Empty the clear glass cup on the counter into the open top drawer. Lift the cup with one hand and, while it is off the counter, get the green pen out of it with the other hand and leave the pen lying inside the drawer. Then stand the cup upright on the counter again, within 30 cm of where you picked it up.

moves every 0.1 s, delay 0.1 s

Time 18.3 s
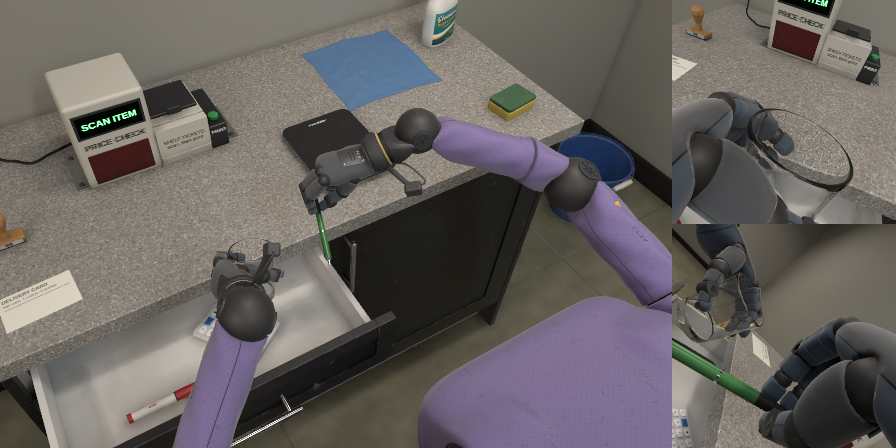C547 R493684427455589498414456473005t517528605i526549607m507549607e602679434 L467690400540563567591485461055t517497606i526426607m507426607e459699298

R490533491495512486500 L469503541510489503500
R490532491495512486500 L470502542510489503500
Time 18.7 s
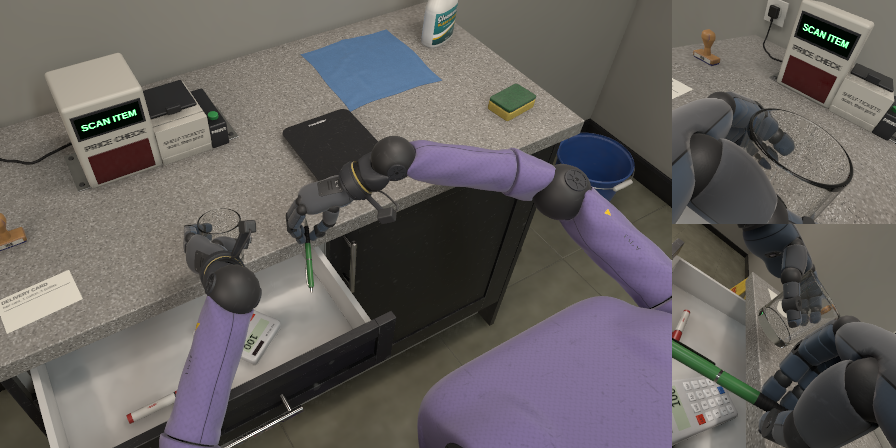C547 R488699423474597497404474492005t517528605i526549607m507549607e596678428 L453692418525554580596493475055t517497606i526426607m507426607e457702309

R491547491495511488500 L472502542510489502500e501505536
R493551492496509490500 L475501537509491503500e502506534
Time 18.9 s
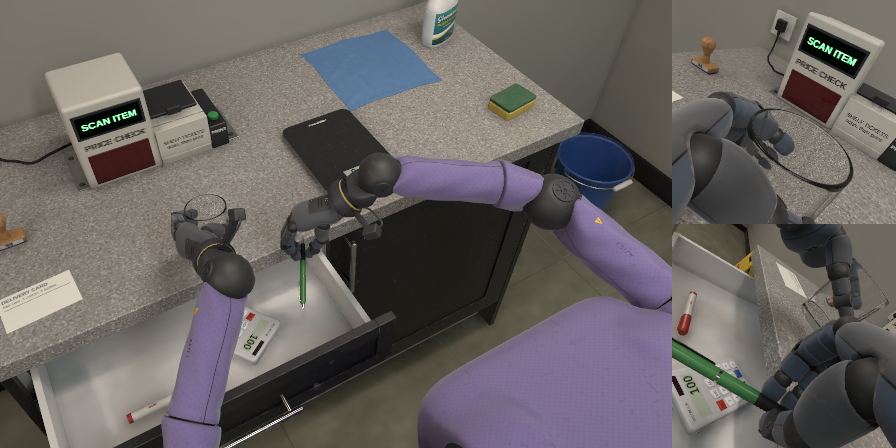C547 R486709421483598494401483500005t517528605i526549607m507549607e591680424 L445693427518549586598496482055t517497606i526426607m507426607e457703315

R496551493497506493500e485531495 L479501531508492502500e503507531
R498553495e491536502 L485499523506494501500e503505525
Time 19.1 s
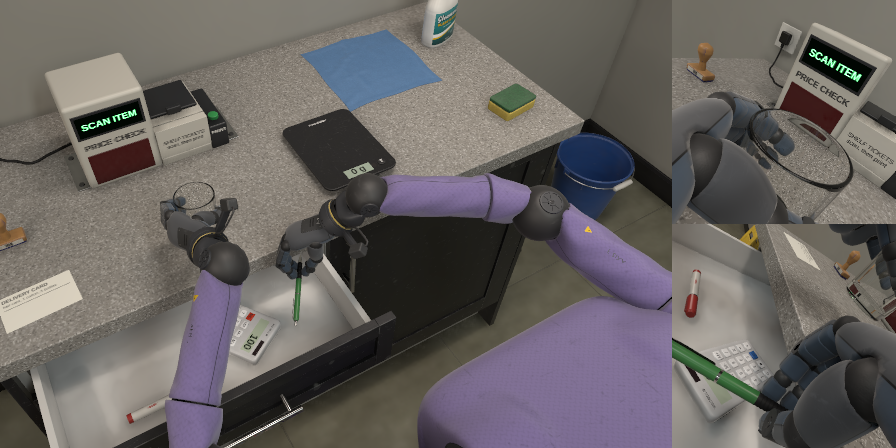C547 R484723420491599492401491508005t517528605i526549607m507549607e586687422 L438694436510543590599499489055t517497606i526426607m507426607e458705325

R500551496500501499500e494536504 L492498516504496501500
R501543497e497531503 L498497508
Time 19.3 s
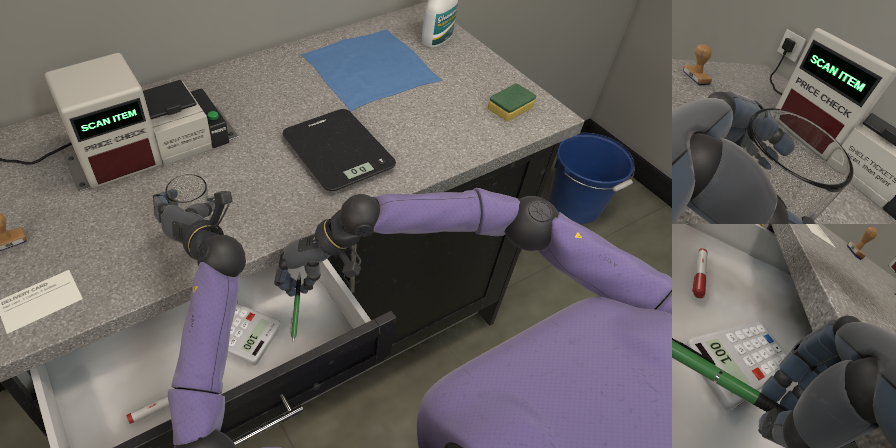C547 R484732419492599491401492508005t517528605i526549607m507549607e585691422 L436694439508541591600500492055t517497606i526426607m507426607e458705327

R501535498e497528501
R501527499e498525500
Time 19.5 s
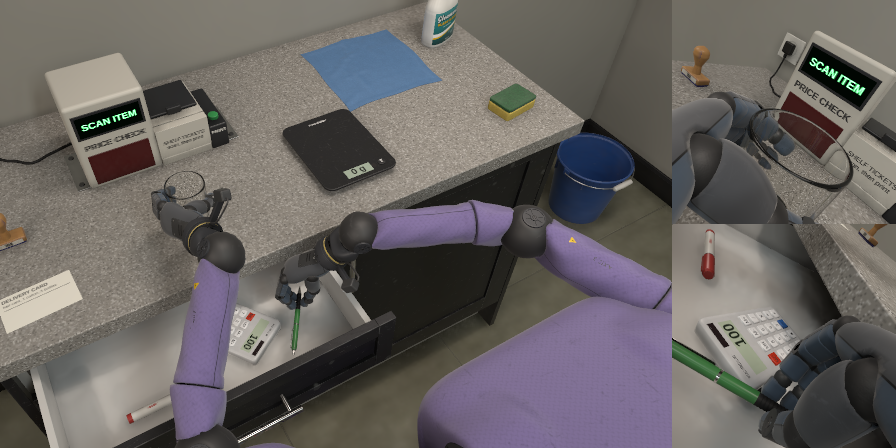C547 R484743419492599492401493509005t517528605i526549607m507549607e585700424 L435694441506540592600500493055t517497606i526426607m507426607e458706329

R502520498 L502497499
R502515498
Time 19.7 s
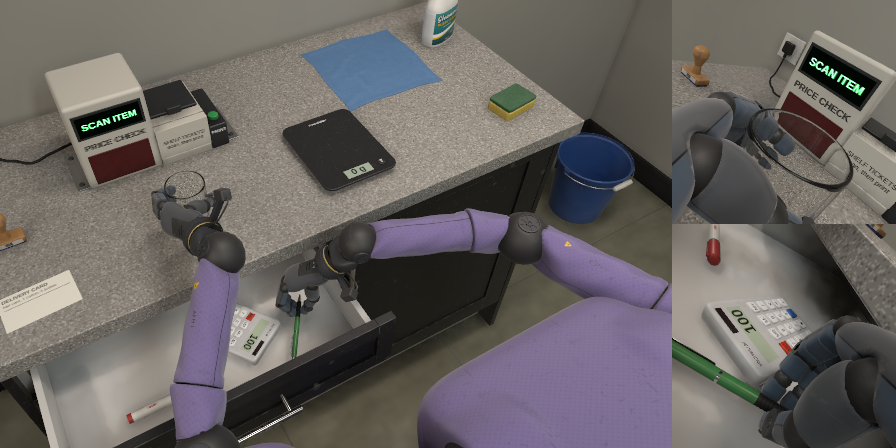C547 R483747418492599491401493508005t517528605i526549607m507549607e585702424 L435694441506540592600500493055t517497606i526426607m507426607e458705329

R502512499t500505498i500496498m500498499
R502507499t500502500i500499500m500499500
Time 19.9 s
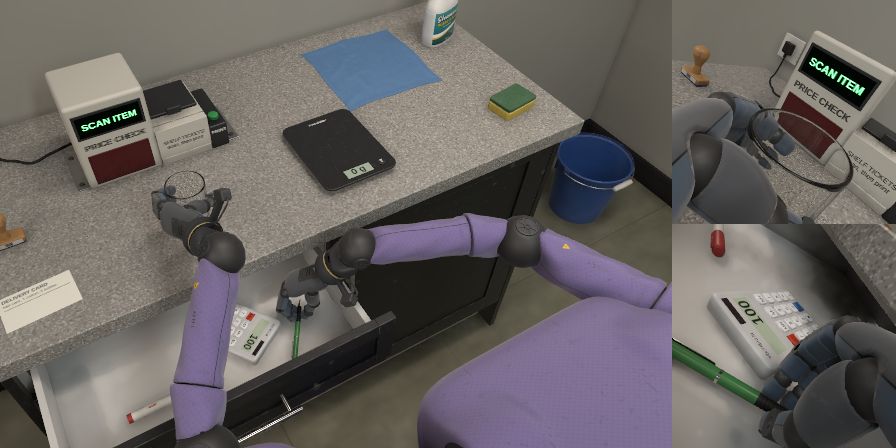C547 R483750418492599491401493508005t517528605i526549607m507549607e585704424 L435694441506540592600500493055t517497606i526426607m507426607e458706329

Rt500499500i500501500m500501500
Rt500497500i500504500m500504500
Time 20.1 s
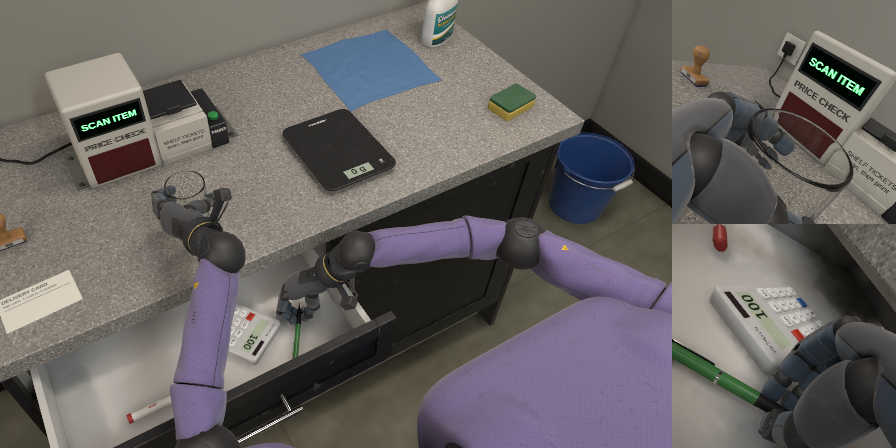C547 R483752418492599492401493508006t517527606i526549607m507549607e585706424 L435694441506540592600500493055t517497606i526426607m507426607e458706329

Rt500495500i500506500m500506500
Rt500491500i500511500m500510500
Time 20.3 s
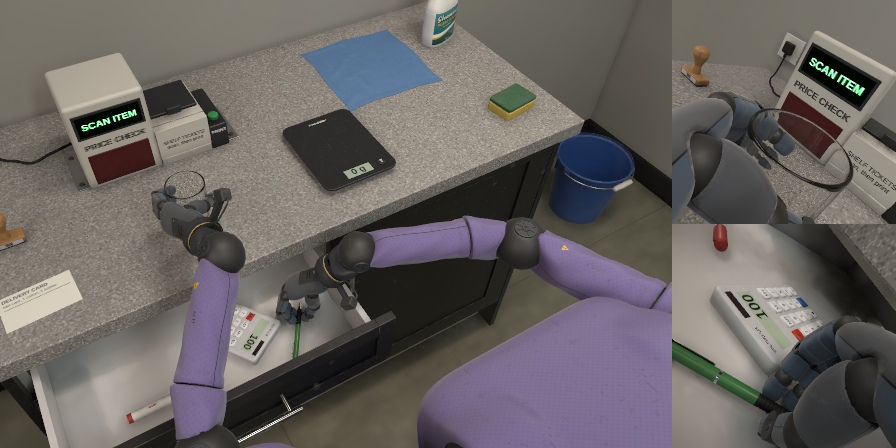C547 R483752418492599492401493508010t517526605i526551607m507551607e585706424 L435694441506539592600500493055t517497606i526426607m507426607e458706329

Rt500495500i500508500
hold
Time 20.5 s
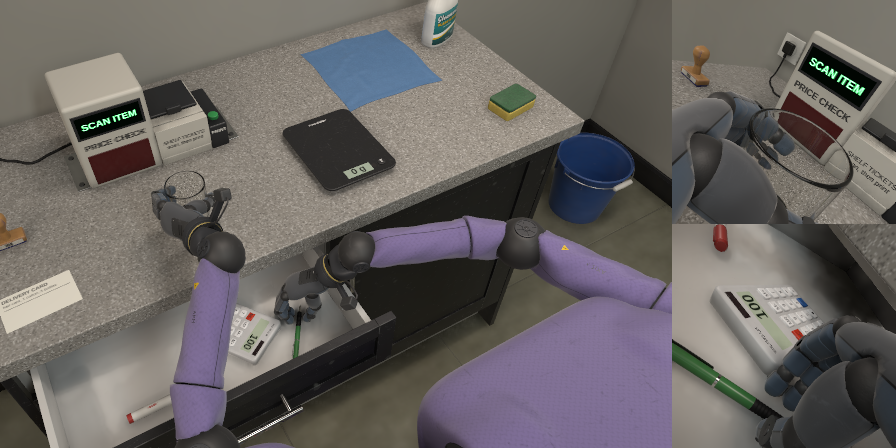C547 R483752418492599492401493508020t516521606i526557607m507557607e585706424 L435694441506540592600500493055t517497606i526426607m507426607e458706329

hold
hold
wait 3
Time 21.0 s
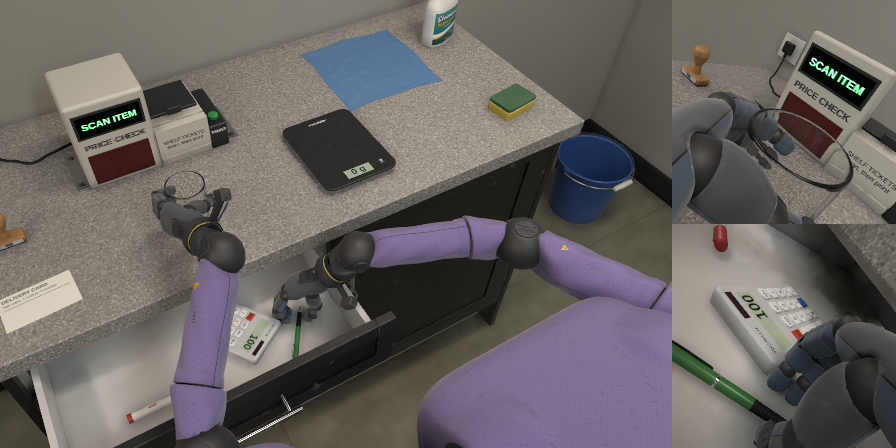C547 R483752418492599492401493508024t517520605i526560607m507560607e585706424 L435694441506540592600500493055t517497606i526426607m507426607e458706329

hold
L502497499t499475499
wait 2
R502490500 L502504499
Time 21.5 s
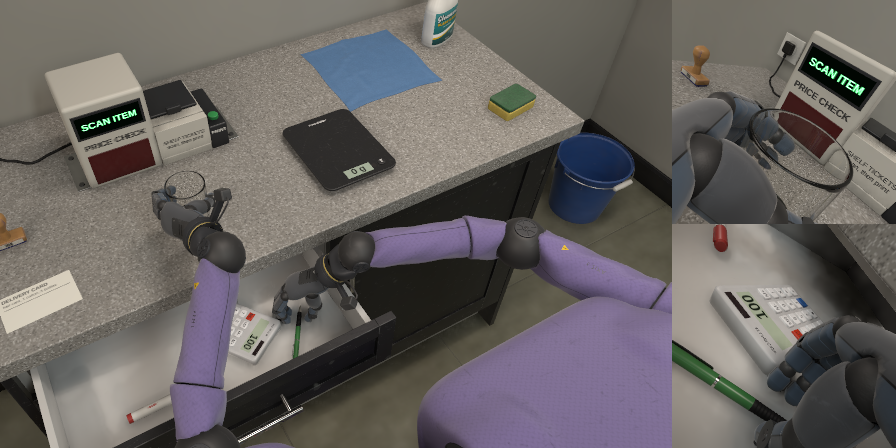C547 R483752418492599492401493508024t517520605i526560607m507560607e585706424 L436694441506540592600500493055t516497606i526426607m507426607e458706329

R503481500 L502512499500499500500
R503469501 L501519499
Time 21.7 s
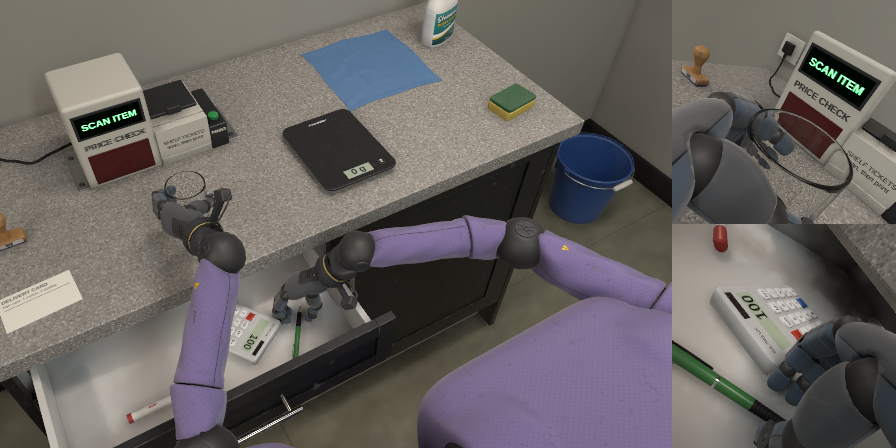C547 R483750418492599491401493508024t517520605i526560607m507560607e585704424 L436696441506540592600500493055t516497606i526426607m507426607e458707329

R503460501 L501521499501500500500
R504452502 L502518499501500500500
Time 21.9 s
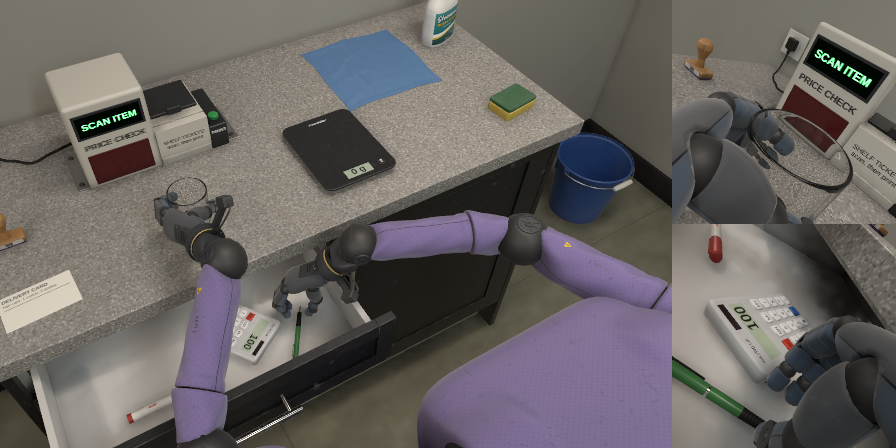C547 R484745419492599491401493508024t517520605i526560607m507560607e585702424 L436699441506540592600500494055t516497606i526426607m507426607e458708328

R504447501e499475493 L502512499
R506444500e499473491 L502508499
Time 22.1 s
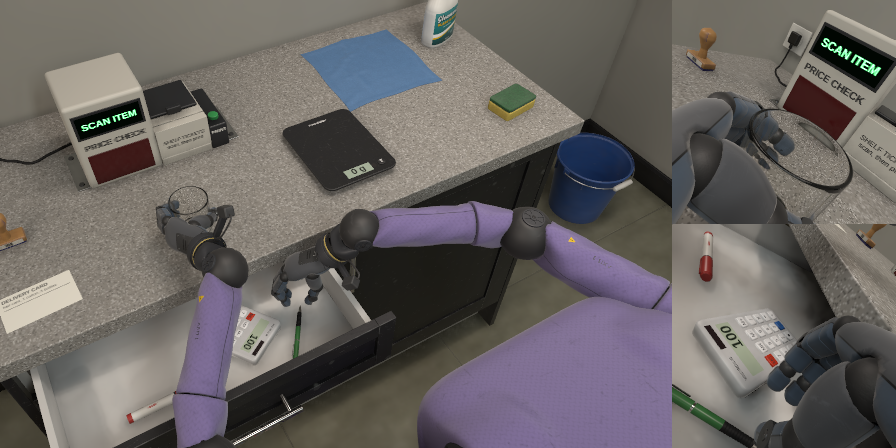C547 R484735419492599492401493508024t517520605i526560607m507560607e585698424 L436704441506539592600500494055t516497606i526426607m507426607e458710327

R509445498t500494500i500506500m500506500e500474492 L501507499t501481500i500518497m500510499
R515448495t500483500i500517500m500517500e508475499 Lt500494501i500506500m500503500
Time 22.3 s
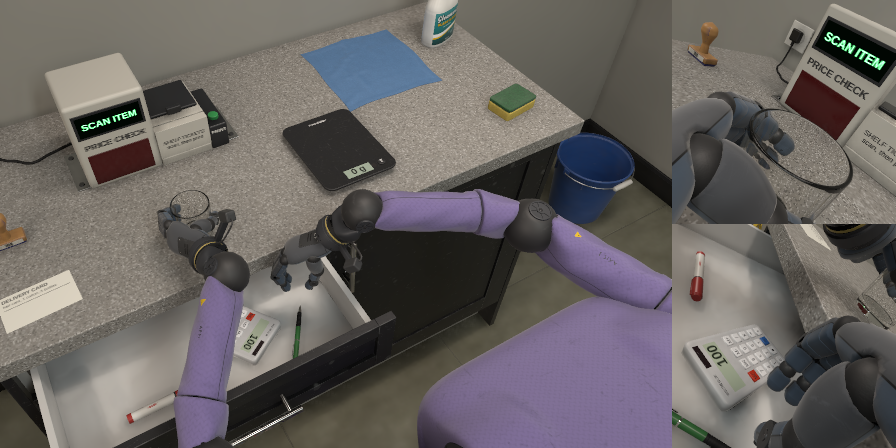C547 R485723419492599492401493508024t517520605i526560607m507560607e585691422 L436706441506539592600500494055t516497606i526426607m507426607e458711327

R522452492t501474500i500528500m500524501e514471505 L501501500t500501500i500499500m500499500
R526458489t501476499i500526499m500526499e519471508 Lt500503500i500497500m500497500
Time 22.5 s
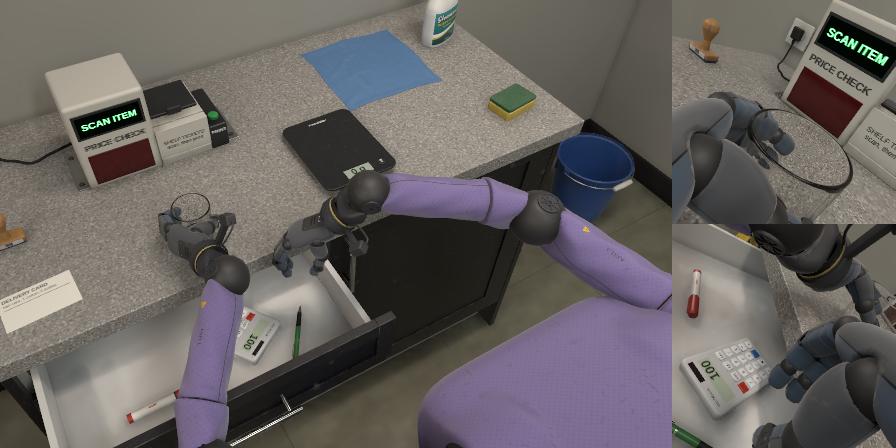C547 R487712418492599492401492508035t516515606i526566607m507566607e587685422 L436708441506539592600500494056t516498606i526426607m507425607e458712327

R526466488t500483498i500517499m500517499e519476508 Lt500504500i500495500m500495500
R520477490t500491498e513485506 Lt501511498i500482499m500485499
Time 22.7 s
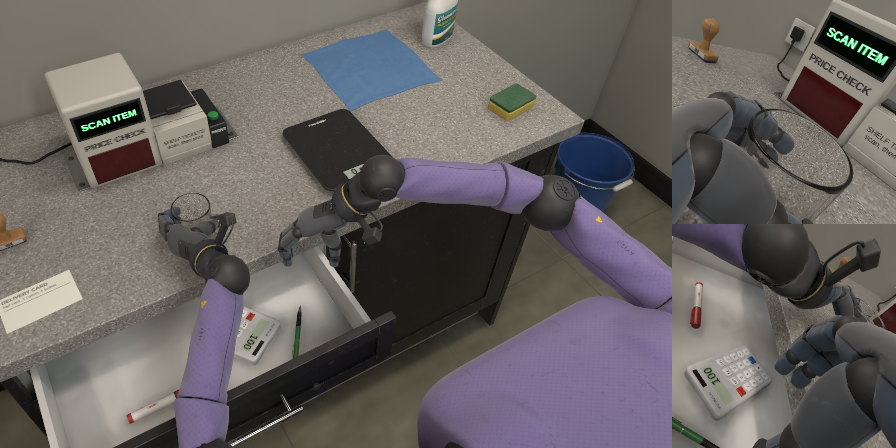C547 R492703416492599492401492508070t517498606i526584607m507584607e592678424 L436708441506539592600500494061t516500606i526424607m507424607e458712327

R514485493 Lt501512497i500484499m500482499
R508492496 Lt501509498i500489500m500488500
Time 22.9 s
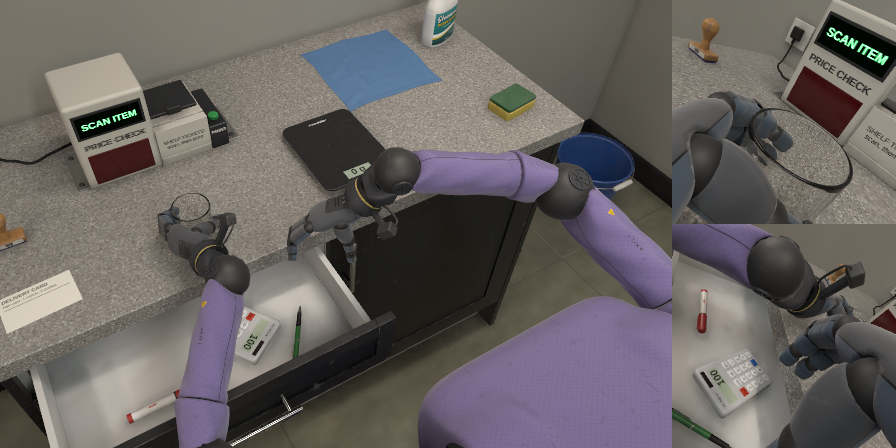C547 R497698414491599492401492508082t517491605i526591607m507591607e595674426 L436708441506539592600500494069t516504606i526419607m507419607e458712327

Lt500503499i500497500m500497500
hold
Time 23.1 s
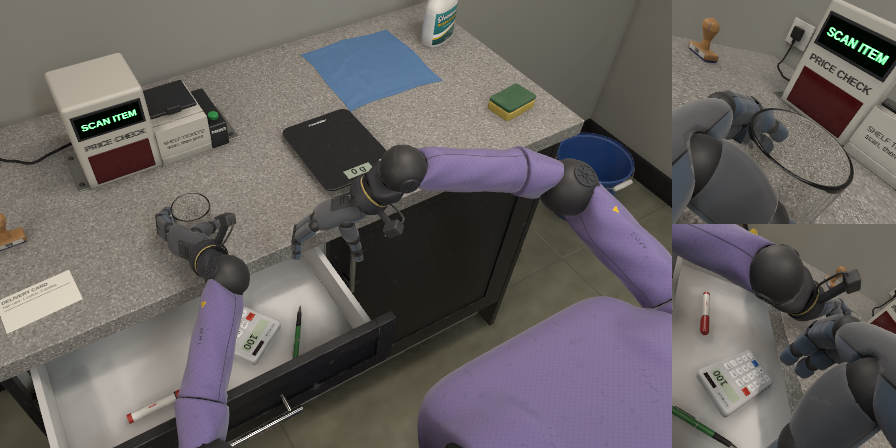C547 R498696413492599491401492509082t517489604i526591606m507591606e597673426 L436708441506539592600500494083t517511604i526407606m507407606e458712327

hold
L501495492
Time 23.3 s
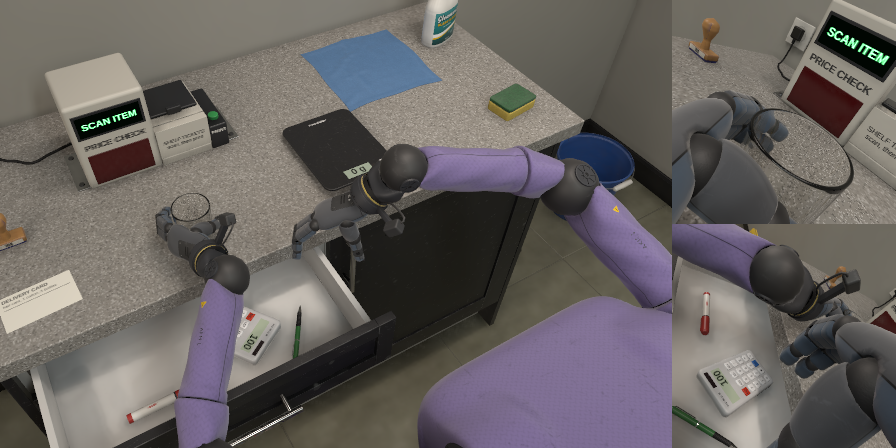C547 R498696413492599491401493508082t517489604i526592606m507592606e597673426 L435708441506539592600500494083t517511604i526408607m507408607e458712327

L501492484
L500488476
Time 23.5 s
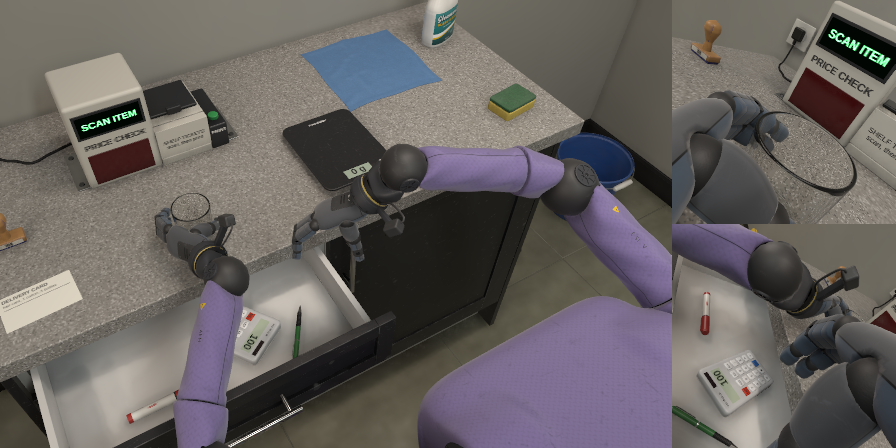C547 R498696413492599491401493508082t517489604i526592606m507592606e597673426 L435706438506539592600500494083t516511604i526408607m507408607e458712324

L500484471e498491475
L500478468
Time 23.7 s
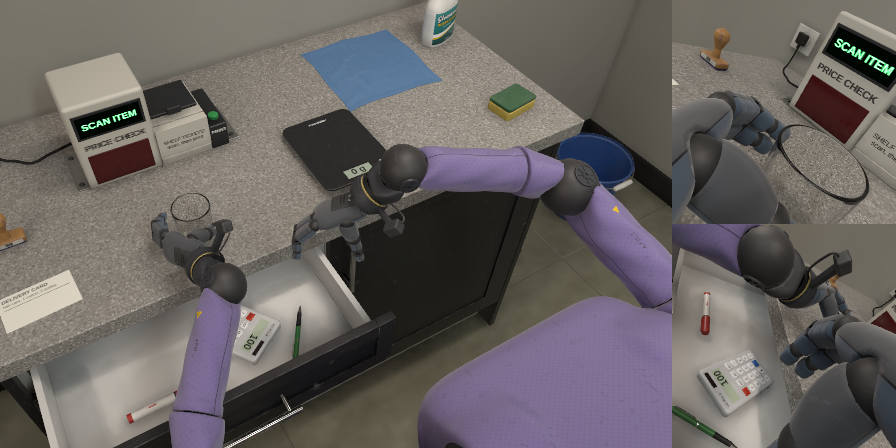C547 R498696413492599491401493508082t517489604i526592606m507592606e597673426 L435705433505539592600500494083t516511604i526408607m507408607e457711321

L500474469
L500471474
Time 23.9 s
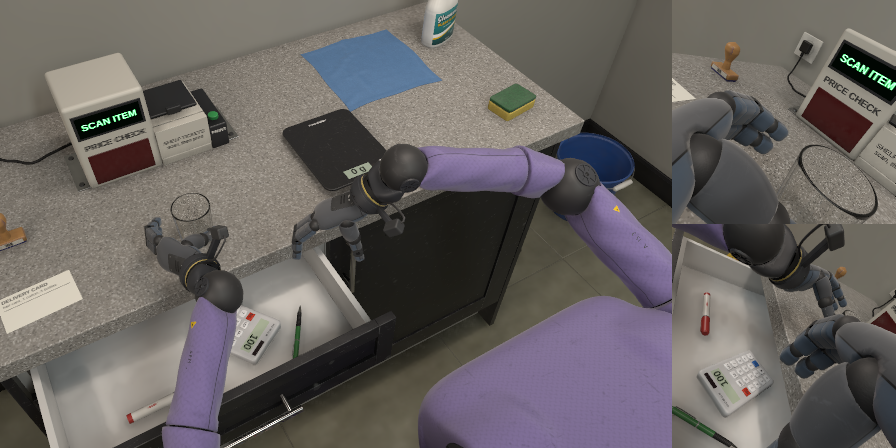C547 R498696413492599491401493508082t517489604i526592606m507592606e597673426 L435698425506539592600500494083t516511604i526408607m507408607e457707312

L500470479
L501474485
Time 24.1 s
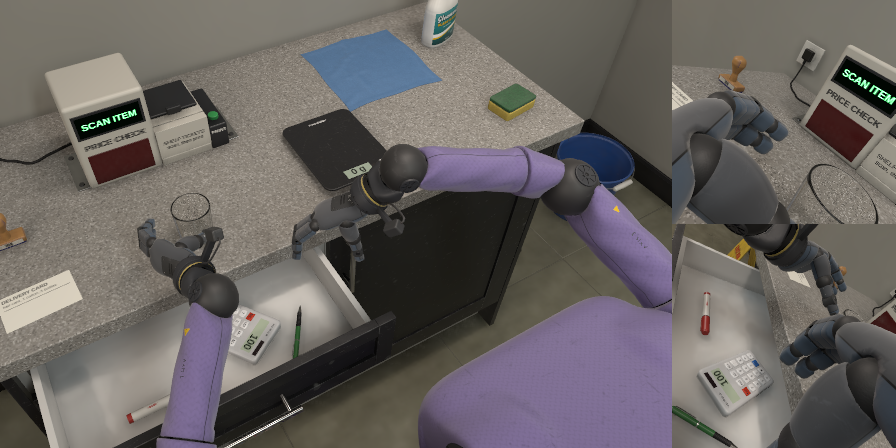C547 R498696413492599491401493508082t517489604i526592606m507592606e597673426 L434694421506539592600500494083t516511604i526408607m507408607e457707311

L501482490
L501490495
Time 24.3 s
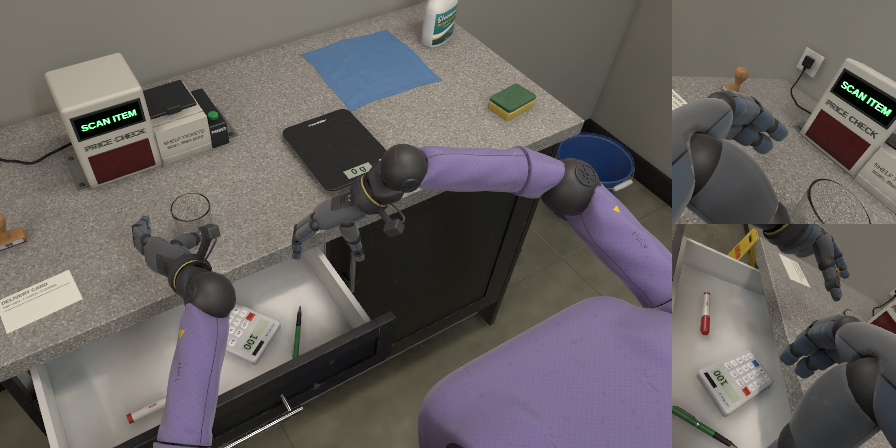C547 R498696413492599491401493508082t517489604i526592606m507592606e597673426 L434689418506539592600500494083t516511604i526408607m507408607e457705309

hold
hold
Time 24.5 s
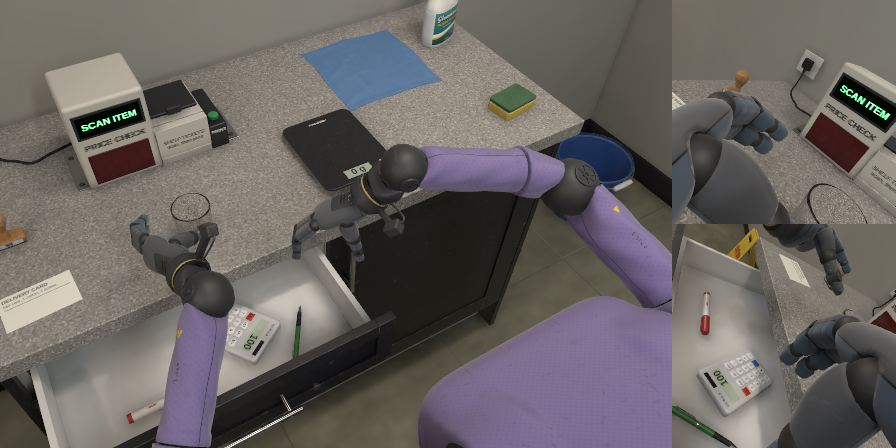C547 R498696413492599491401493508082t517489604i526592606m507592606e597673426 L434688418506539592600500494083t516511604i526408607m507408607e457704308

hold
hold
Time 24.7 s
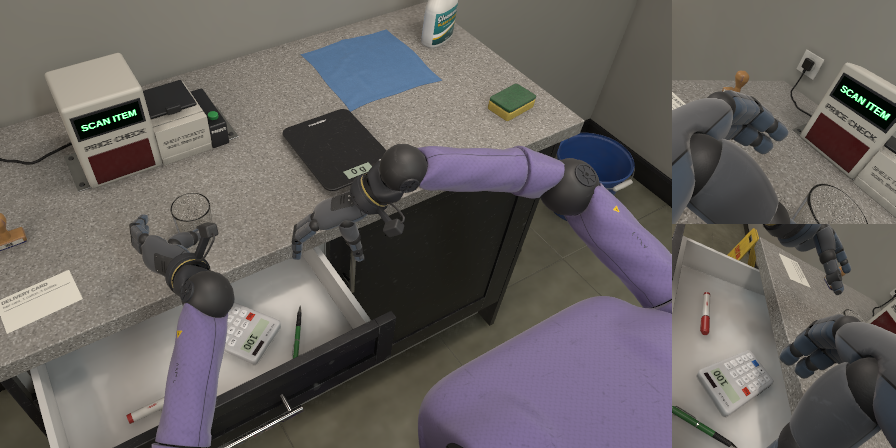C547 R498696413492599491401493508082t517489604i526592606m507592606e597673426 L434688418506539592600500494083t516511604i526408607m507408607e457704308

hold
hold
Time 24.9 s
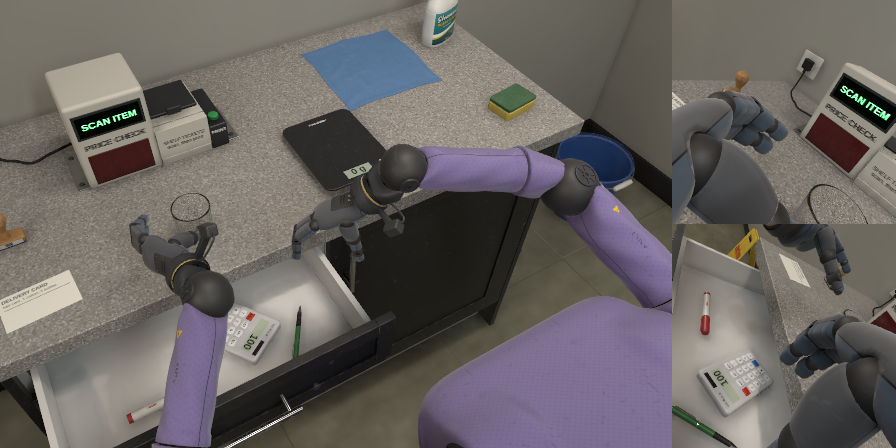C547 R498696413492599491401493508082t517489604i526592606m507592606e597673426 L434688418506539592600500494083t516511604i526408607m507408607e457704308

hold
hold
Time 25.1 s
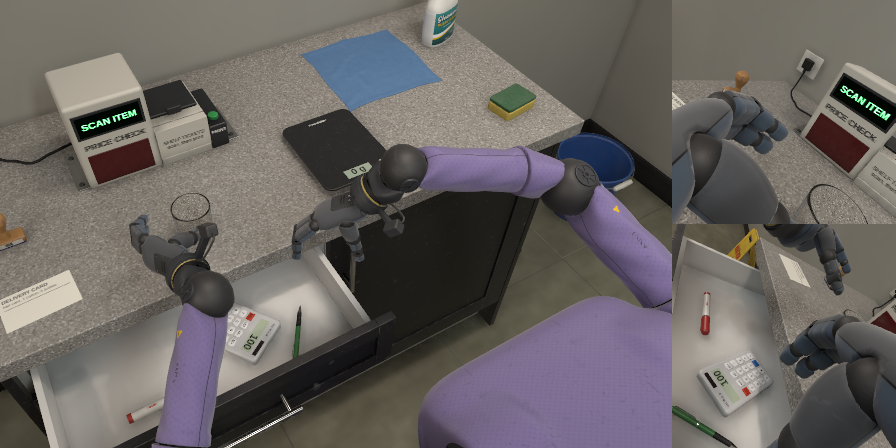C547 R498696413492599491401493508082t517489604i526592606m507592606e597673426 L434688418506539592600500494083t516511604i526408607m507408607e457704308

hold
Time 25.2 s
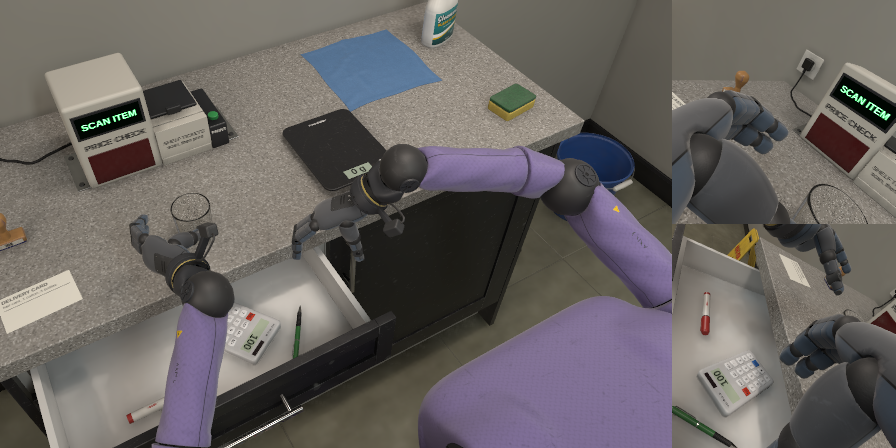C547 R498696413492599491401493508082t517489604i526592606m507592606e597673426 L434688418506539592600500494083t516511604i526408607m507408607e457704308

hold
hold
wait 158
done
